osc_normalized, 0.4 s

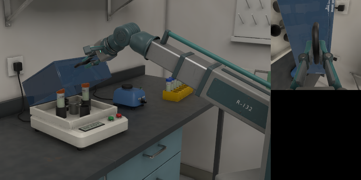R 649 481 295, 72 44 -53, 45 28 85, 11. Base. Camera -575 704 527, 91 -31 -26, -31 -95 2

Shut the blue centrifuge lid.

[-0.221, -0.134, -0.429, -0.023, 0.039, 0.002, 0.99, 0.000, 0.000, 0.000]
